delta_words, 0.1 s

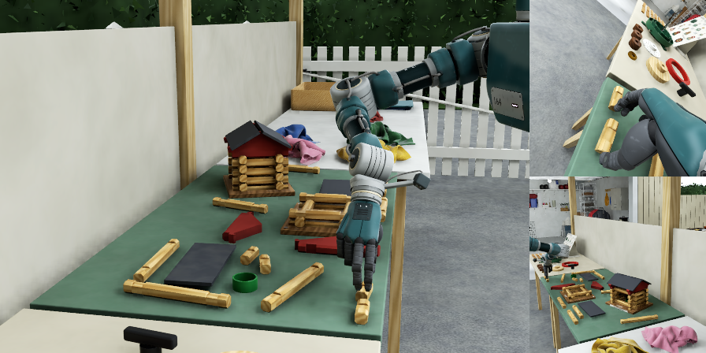R 191 477 1188, 1 100 -1, -32 0 -95, 70, tips 15 4 124, 24 89 125, 6 89 125, -10 40 66, -21 39 59. Base. Camera 524, 0 23 97, 100 1 0

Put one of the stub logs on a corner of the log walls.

R right 1 down 22 away 5 tipaway 0 open 2t500499500i500501500m500501500r500500500l500500499 B500500500
